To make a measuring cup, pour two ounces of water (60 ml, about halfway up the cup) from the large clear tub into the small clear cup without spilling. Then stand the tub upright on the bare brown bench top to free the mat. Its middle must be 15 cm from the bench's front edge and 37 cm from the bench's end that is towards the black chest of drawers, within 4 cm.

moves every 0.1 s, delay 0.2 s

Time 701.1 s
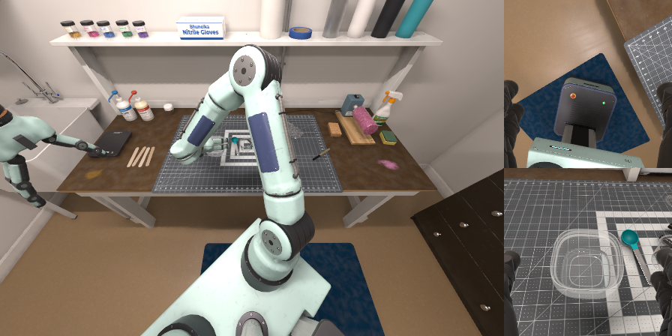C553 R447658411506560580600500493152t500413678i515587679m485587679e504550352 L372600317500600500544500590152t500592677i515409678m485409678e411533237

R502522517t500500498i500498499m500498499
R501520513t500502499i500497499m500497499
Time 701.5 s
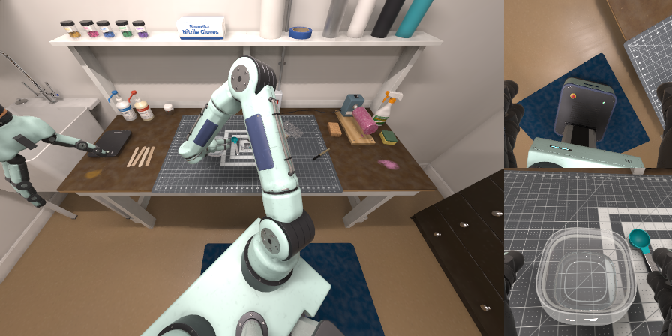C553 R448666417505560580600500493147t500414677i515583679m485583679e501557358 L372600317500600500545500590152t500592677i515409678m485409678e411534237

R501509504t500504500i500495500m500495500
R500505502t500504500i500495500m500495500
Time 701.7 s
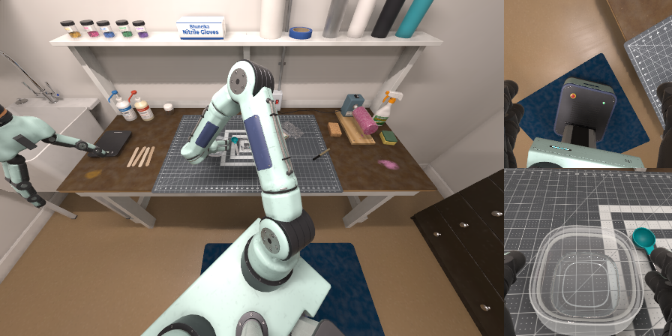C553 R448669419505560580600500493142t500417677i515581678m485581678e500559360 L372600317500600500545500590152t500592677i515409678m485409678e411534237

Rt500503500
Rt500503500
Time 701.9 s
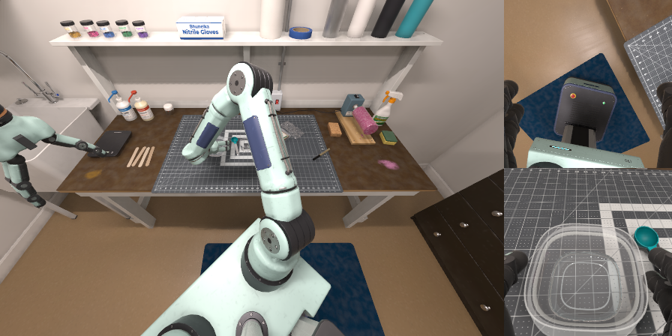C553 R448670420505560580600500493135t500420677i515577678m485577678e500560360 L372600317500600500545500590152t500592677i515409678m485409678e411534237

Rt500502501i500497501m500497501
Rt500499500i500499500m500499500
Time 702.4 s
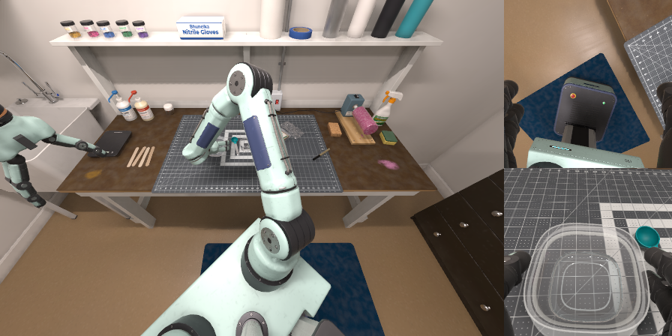C553 R448670420505560580600500494129t500422677i515574679m485574679e500560361 L372600317500600500545500590152t500592677i515409678m485409678e411534237

Rt500510500i500490500m500490500
Rt500509500i500497500m500490500
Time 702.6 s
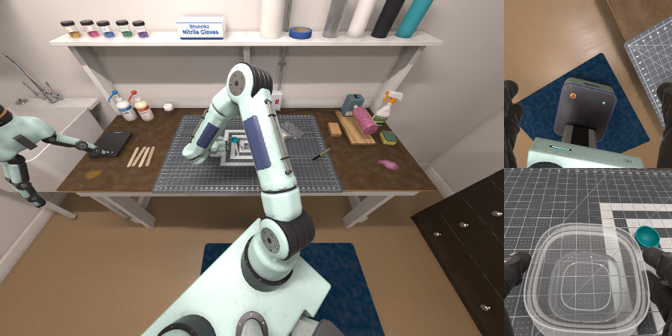C553 R448670420505560580600500494118t500427677i515568678m485568678e500560361 L372600317500600500545500590152t500592677i515409678m485409678e411534237

Rt500497500i500499500m500497500
Rt500504501i500493500m500497500
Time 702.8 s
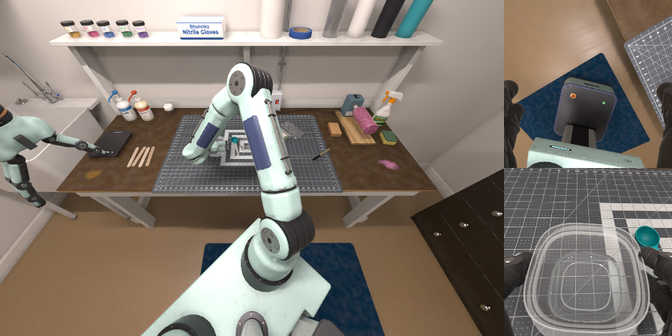C553 R448670420505560580600500494113t500430677i515567678m485564678e500560360 L372600317500600500545500590152t500592677i515409678m485409678e411534237

Rt500513502i500486501m500491501
Rt500521501i500483501m500487500
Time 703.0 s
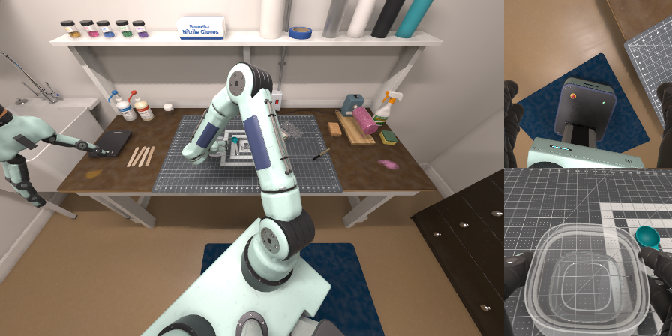C553 R448670420505560580600500493114t500428677i515567678m485562678e500560361 L372600317500600500545500590152t500592677i515409678m485409678e411534237

hold
Rt500523500i500479500m500484500
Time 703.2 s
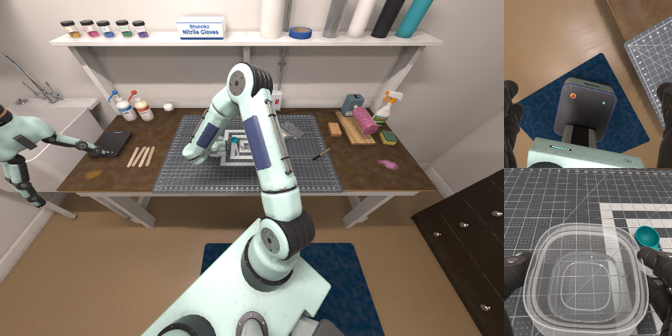C553 R448670420505560580600500494110t500430677i515565678m485561678e500560361 L372600317500600500545500590152t500592677i515409678m485409678e411534237

Rt500523500
Ri500479500
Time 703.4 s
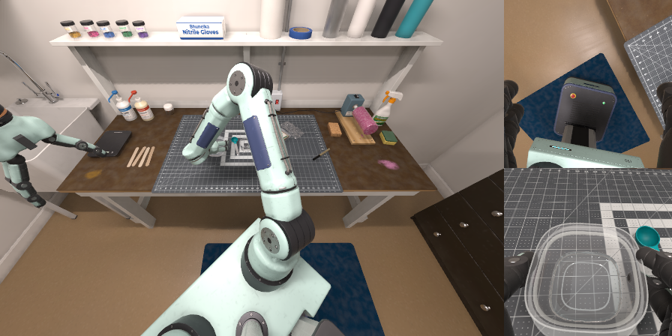C553 R448670420505560580600500494107t500432677i515564678m485560678e500560361 L372600317500600500545500590152t500592677i515409678m485409678e411534237

hold
hold
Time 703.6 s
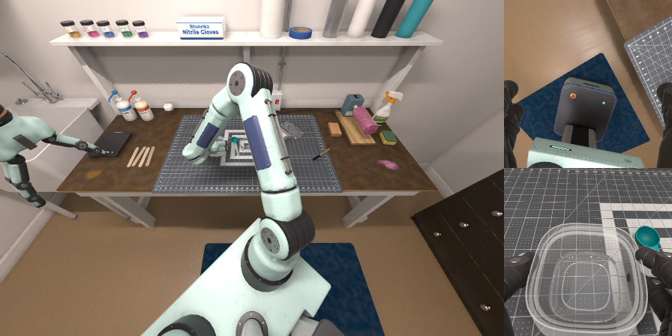C553 R448670420505560580600500494106t500433677i515564678m485559678e500560361 L372600317500600500545500590152t500592677i515409678m485409678e411534237

R501501499
hold
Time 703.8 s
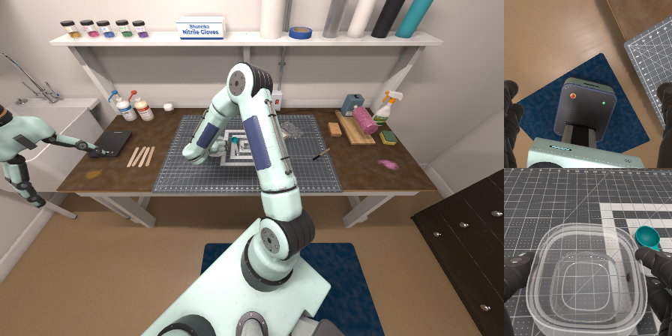C553 R448670420505560580600500494105t500433677i515563678m485559678e500560361 L372600317500600500545500590152t500592677i515409678m485409678e411534237

hold
R501497499
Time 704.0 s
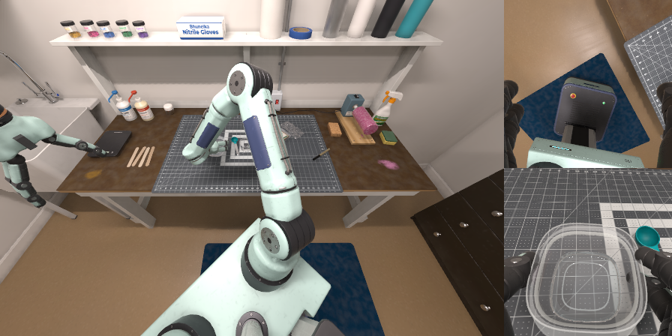C553 R448670420505560580600500494105t500433677i515563678m485558678e500560361 L372600317500600500545500590152t500592677i515409678m485409678e411534237

R501492499
R500484499
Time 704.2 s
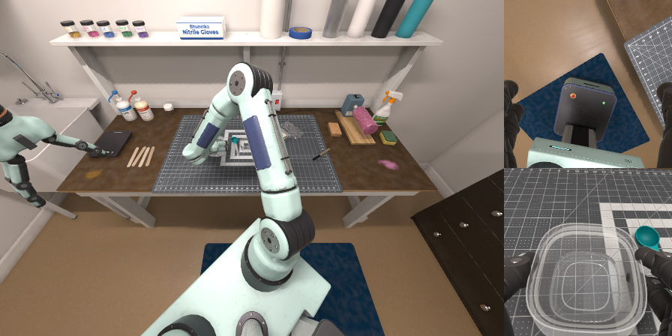C553 R448670420505560580600500493105t500433677i515563678m485558678e500559360 L372600317500600500545500590152t500592677i515409678m485409678e411534237

R501476500500501500500e512486491
R503470500500505501500e512485489
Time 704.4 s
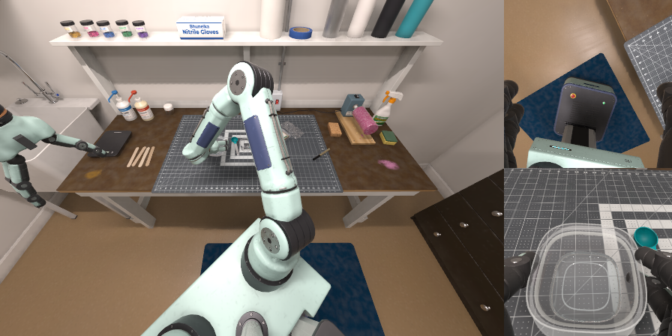C553 R448668420505560580600500493105t500433677i515563678m485558678e501557359 L372600317500600500545500590152t500592677i515409678m485409678e411534237

R506469502500510502500
R506476503499513502500
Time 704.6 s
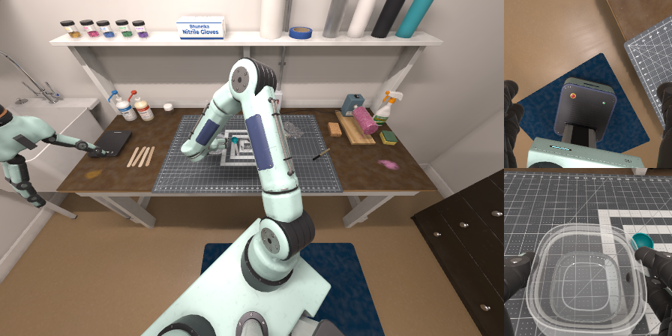C553 R449662420506560580600500492105t500433677i515563678m485558678e504554357 L372600317500600500545500590152t500592677i515409678m485409678e411534237

R507485503499515503500
R508491503499516503500
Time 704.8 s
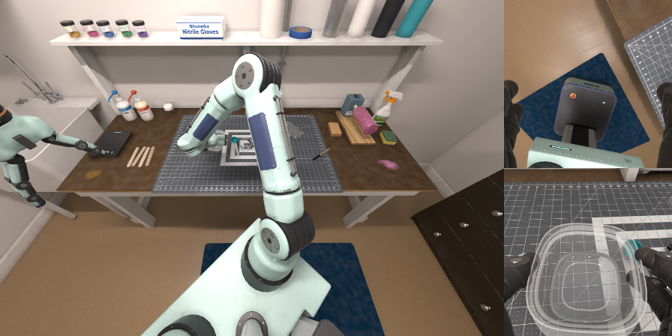C553 R450656421512561579599502484105t500433677i515563678m485558678e504552355 L372600317500600500544500590152t500592677i515409678m485409678e410534237

R509495503499516503500
R508497502499515503500
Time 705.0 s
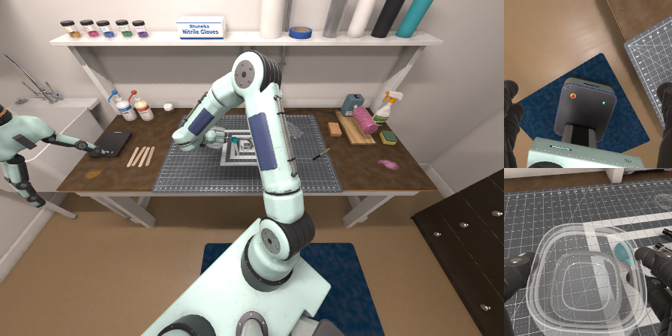C553 R452653421519562576596504473105t500433677i515563678m485558678e503552355 L372600317500600500545500590152t500592677i515409678m485409678e411534237

R507499502499515503500
R507499503499516502500
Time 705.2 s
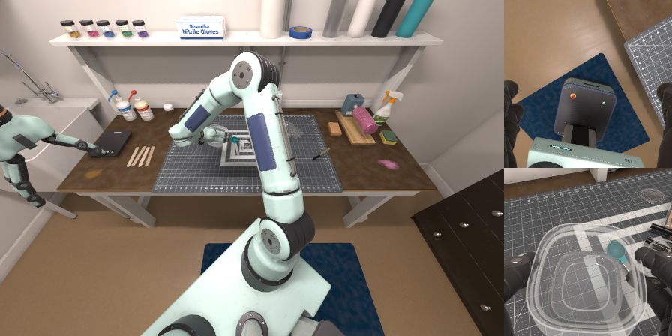C553 R454652422527563573592506461105t500433677i515563678m485558678e502553355 L372600317500600500544500590152t500592677i515409678m485409678e411534237

R508499503499515502500e494507505
R507499503500513502500
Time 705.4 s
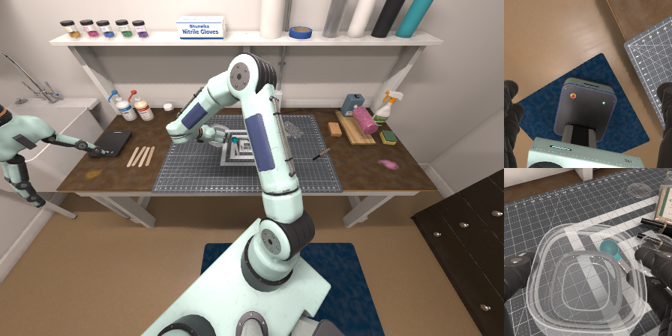C553 R456652423535565568585508448105t500433677i515563678m485558678e500554355 L372600317500600500545500590152t500592677i515409678m485409678e411534237

R507499503500512502500
R505500501500510502500
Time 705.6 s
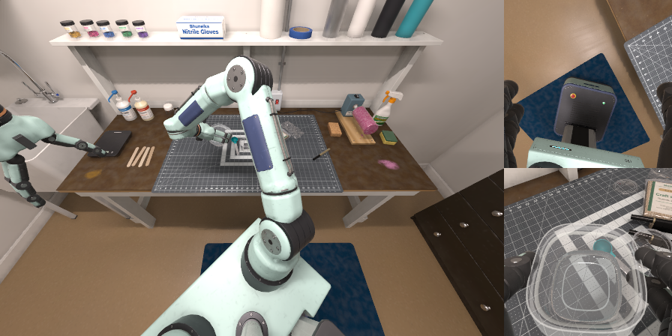C553 R457652423540566564581508442105t500433677i515563678m485558678e499556357 L372600317500600500545500590152t500592677i515409678m485409678e411534237

R504500501500507502500
R503499501500505501500
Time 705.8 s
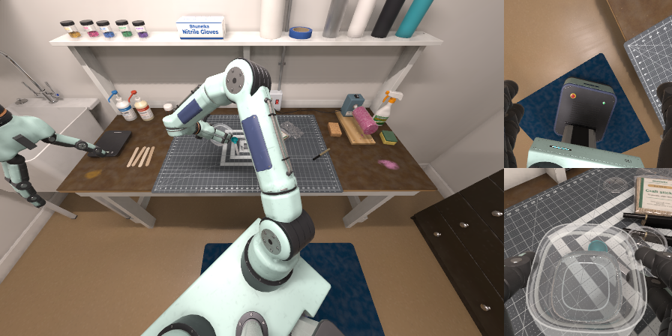C553 R458652424544566561576509435105t500433677i515563678m485558678e498557357 L372600317500600500545500590152t500592677i515409678m485409678e411534237

hold
R501500499500501500500
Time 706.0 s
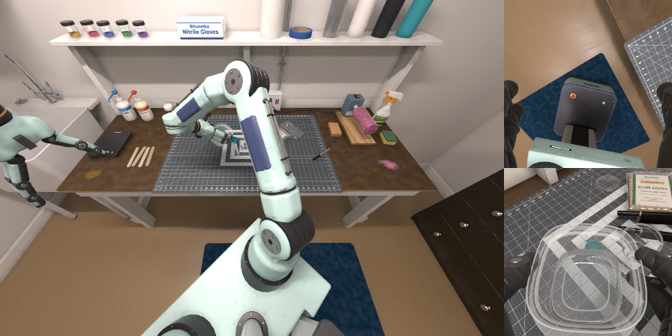C553 R459652424546567558572510431105t500433677i515563678m485558678e497557358 L372600317500600500545500590152t500592677i515409678m485409678e411534237

hold
hold
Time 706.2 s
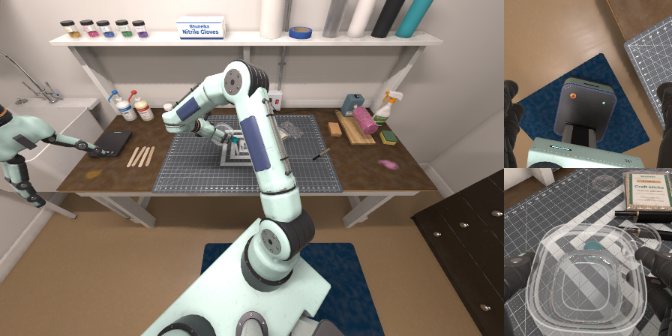C553 R459652424547567558571510431105t500433677i515563678m485558678e497558357 L372600317500600500544500590152t500592677i515409678m485409678e411534237

hold
R501500500500500501500
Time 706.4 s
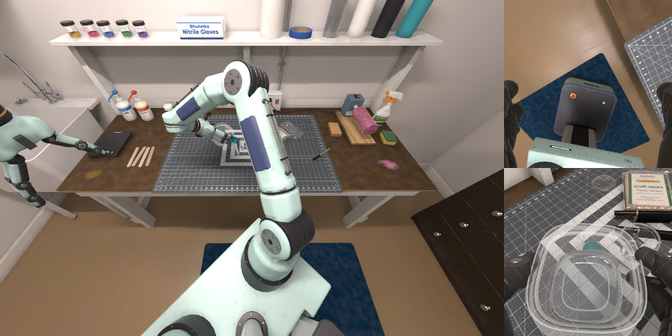C553 R460652424547567557571510430105t500433677i515563678m485558678e497558358 L372600317500600500544500590152t500592677i515409678m485409678e411534237

R502500499500500502500
R505500499500500503500
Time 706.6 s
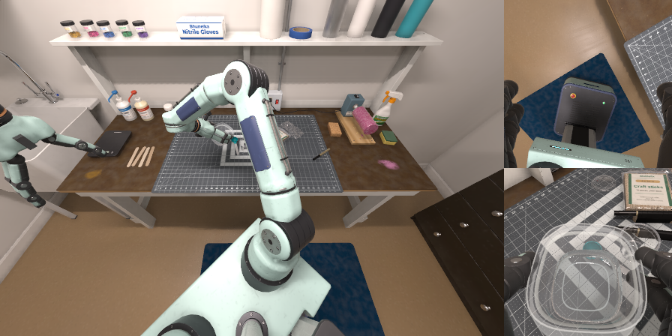C553 R460652424546567557571510430105t500433677i515563678m485558678e498557358 L372600317500600500545500590152t500592677i515409678m485409678e411534237

R507501499500500505500
R509501499500500506500
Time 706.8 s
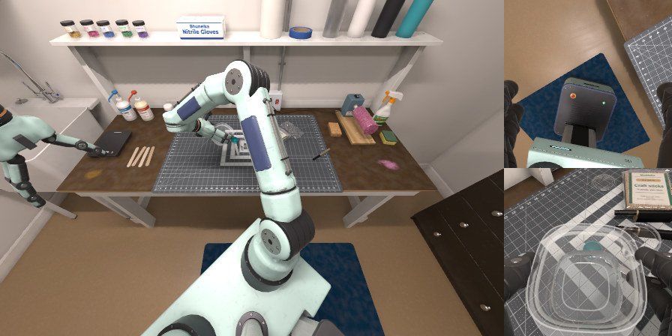C553 R460652424546568557571511430105t500433677i515563678m485558678e499557358 L372600317500600500545500590152t500592677i515409678m485409678e411534237

R511501499500500507500
R512501499500500508500
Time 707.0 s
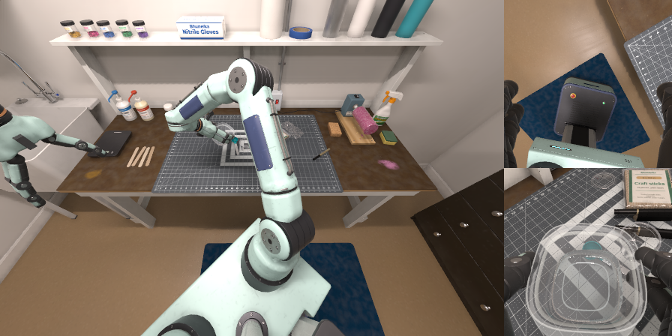C553 R462652424542570557570515430105t500433677i515563678m485558678e503555357 L372600317500600500545500590152t500592677i515409678m485409678e411534237

R513501499500500509500
R514502498500500510500
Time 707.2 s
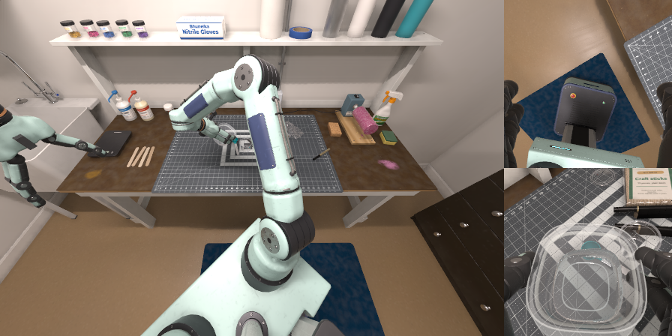C553 R464652424539572557569518430105t500433677i515563678m485558678e507554357 L372600317500600500545500590152t500592677i515409678m485409678e411534237

R515502498500500511500
R514502499500500512500
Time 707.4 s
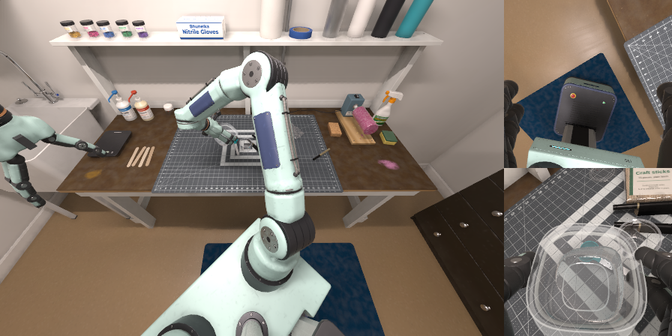C553 R467653424533575557567524430105t500433677i515563678m485558678e513551356 L372600317500600500545500590152t500592677i515409678m485409678e411534237

R513502500500500512500
R511502499500500512500
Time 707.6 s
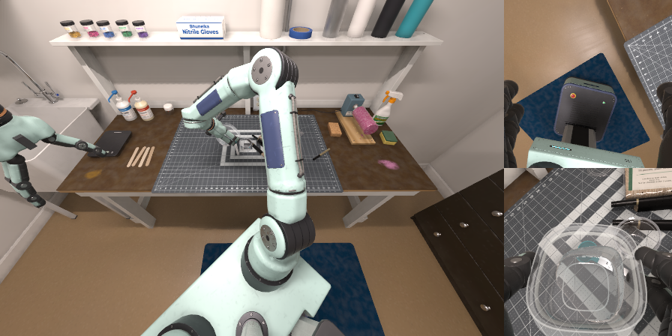C553 R470653424528577558566528430105t500433677i515563678m485558678e519549355 L372600317500600500545500590152t500592677i515409678m485409678e410534237

R508502498499500512500e526493493
R506502498499499511500
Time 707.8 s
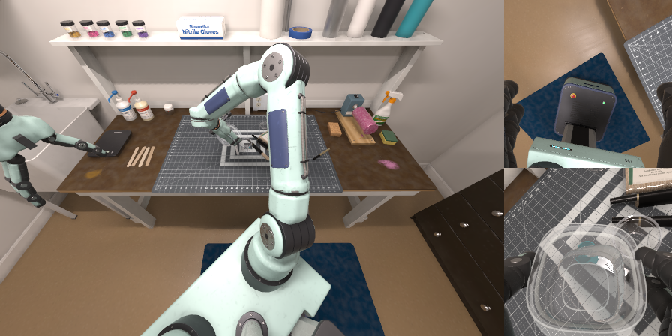C553 R472654424521579558563534430105t500433677i515563678m485558678e524547353 L372600317500600500545500590152t500592677i515409678m485409678e410534237

R504502499500499511500
R503501499500500511500
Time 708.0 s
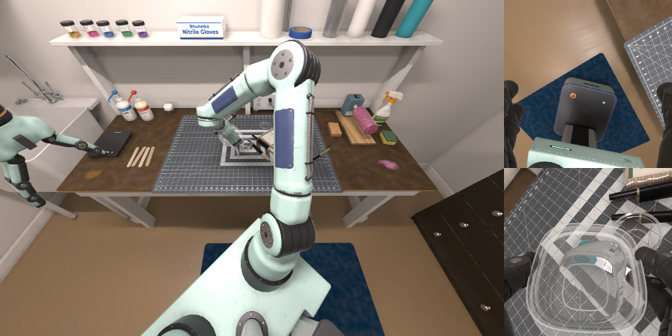C553 R473655424514581557560539430105t500433677i515563678m485558678e529546352 L372600317500600500545500590152t500592677i515409678m485409678e410534237

R504500499500500510500
R504498500500500509500t500524499i500479499m500482499
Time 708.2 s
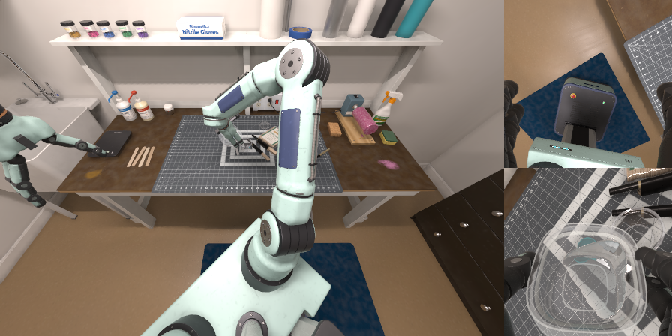C553 R474655424506582557556545430105t500433677i515563678m485558678e533545350 L372600317500600500545500590152t500592677i515409678m485409678e410534237

R504497500500500509500
R504497499500500509500
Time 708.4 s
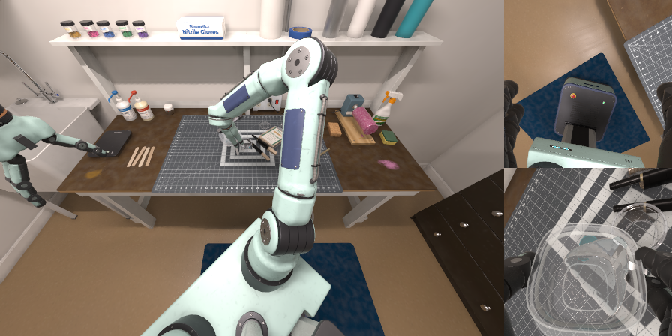C553 R475655424501582557553548430105t500433677i515563678m485558678e536544349 L372600317500600500545500590152t500592677i515409678m485409678e410534237

R504497498500500508500
R503496499500499507500
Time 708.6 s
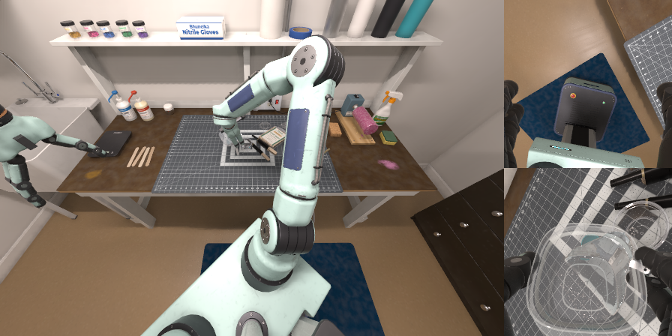C553 R475654424496582557550551430105t500433677i515563678m485558678e538543347 L372600317500600500545500590152t500592677i515409678m485409678e410534237

R503497499500499506500
R503498499500500506500
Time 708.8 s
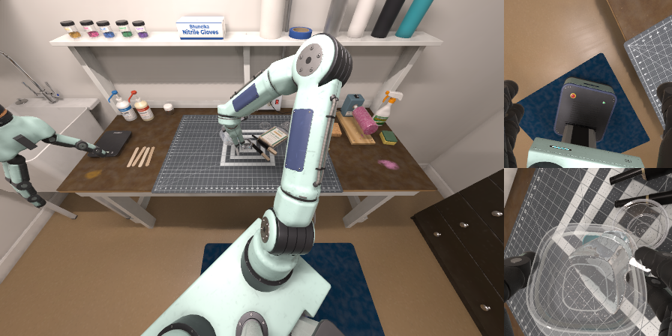C553 R476653424490581557546555430105t500433677i515563678m485558678e540542345 L372600317500600500545500590152t500592677i515409678m485409678e410534237

R503499499500500505500i500478500m500482499
R502498499500500505500
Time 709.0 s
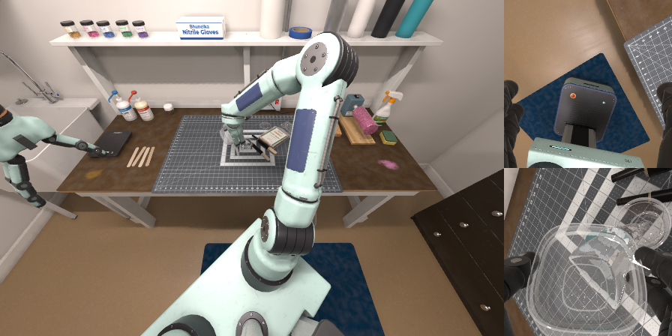C553 R476653424487581557545556430105t500433677i515563678m485558678e541541343 L372600317500600500545500590152t500592677i515409678m485409678e410534237

R502498499500500504500
R502499499500500504500
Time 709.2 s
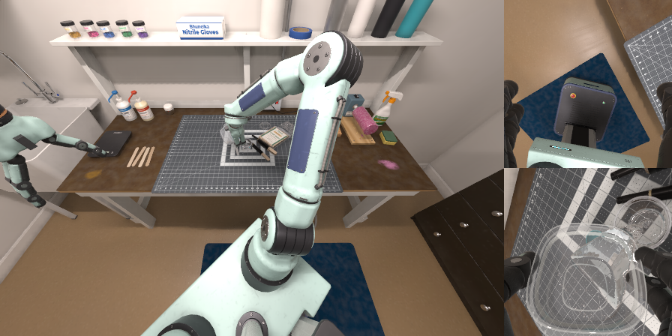C553 R477652424484580557542558430105t500433677i515563678m485558678e542540342 L372600317500600500545500590152t500592677i515409678m485409678e410534237

R502500499500500503500
hold
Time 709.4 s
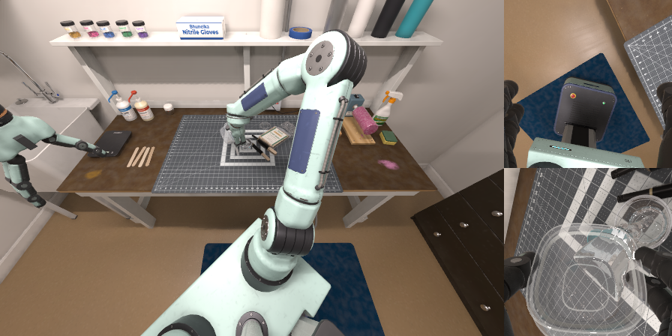C553 R477652424482580557540559430105t500433677i515563678m485558678e543540342 L372600317500600500545500590152t500592677i515409678m485409678e410534237

hold
hold
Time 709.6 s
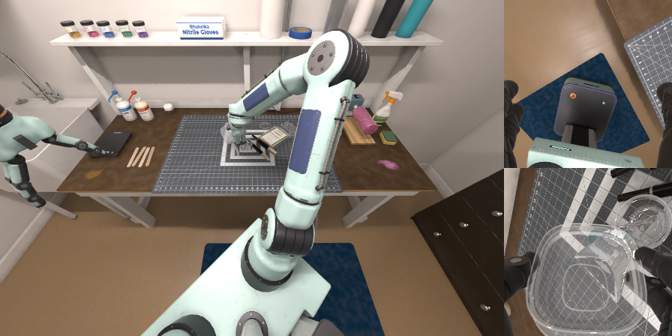C553 R477652424481580557539560430105t500433677i515563678m485558678e543540341 L372600317500600500545500590152t500592677i515409678m485409678e410534237

hold
hold
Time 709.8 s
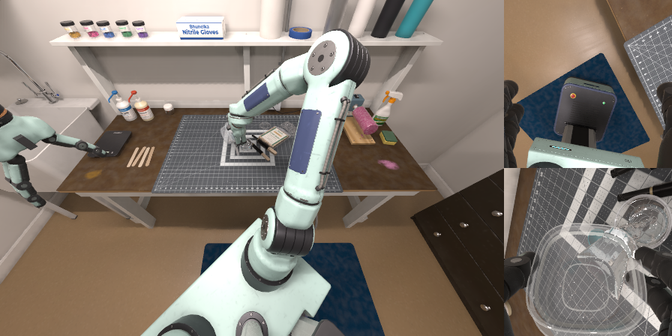C553 R477652424481580557539560430105t500433677i515563678m485558678e544540341 L372600317500600500545500590152t500592677i515409678m485409678e410534237

R500500499
hold
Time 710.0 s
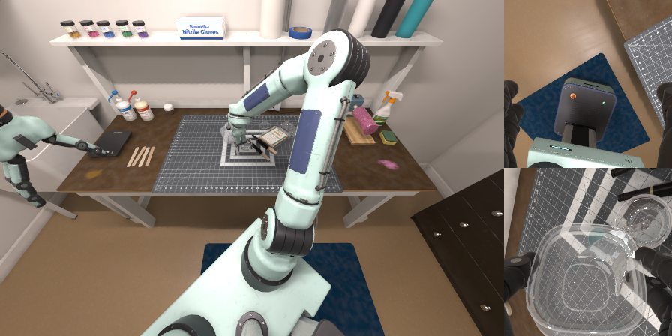C553 R477652424481580557539560430105t500433677i515563678m485558678e544540341 L372600317500600500545500590152t500592677i515409678m485409678e410534237

hold
hold
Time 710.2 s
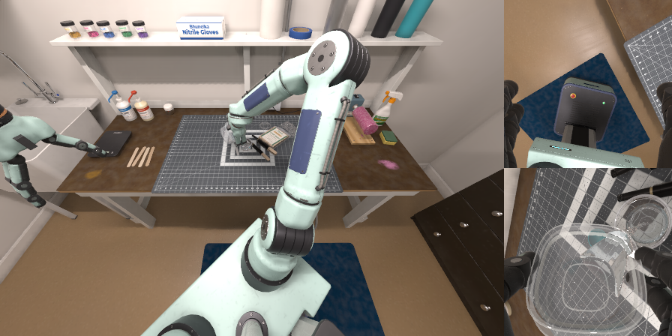C553 R477652424481580557539560430105t500433677i515563678m485558678e544540341 L372600317500600500545500590152t500592677i515409678m485409678e410534237

hold
hold
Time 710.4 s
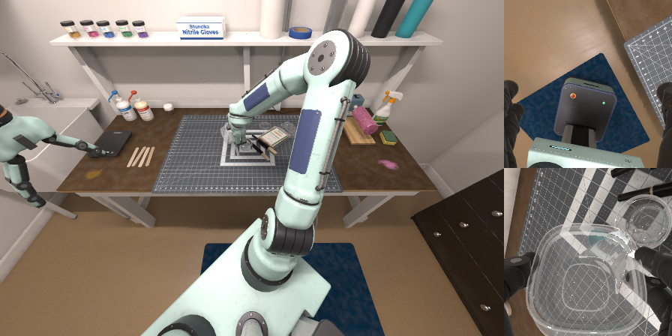C553 R477652424481580557539560430105t500433677i515563678m485558678e544540341 L372600317500600500545500590152t500592677i515409678m485409678e410534237

hold
hold
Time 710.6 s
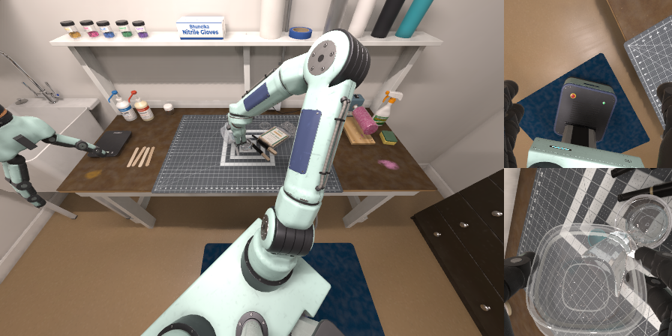C553 R477652424481580557539560430105t500433677i515563678m485558678e544540341 L372600317500600500545500590152t500592677i515409678m485409678e410534237

hold
hold
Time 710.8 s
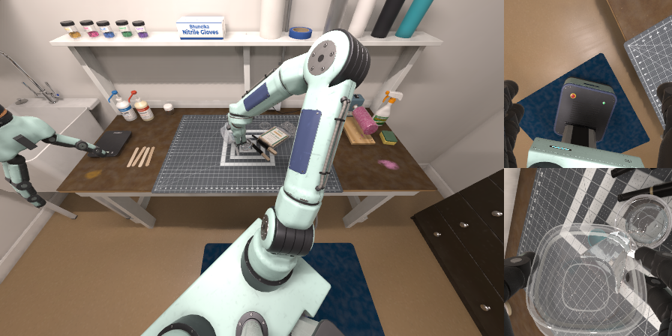C553 R477652424481580557539560430105t500433677i515563678m485558678e544540341 L372600317500600500545500590152t500592677i515409678m485409678e410534237

hold
R498502499500500497500
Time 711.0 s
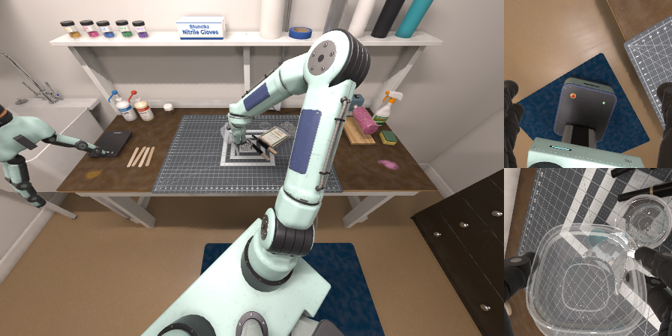C553 R477652424481580557539560430105t500433677i515563678m485558678e544540341 L372600317500600500545500590152t500592677i515409678m485409678e410534237

R497503499500500493500
R495505499500500490500
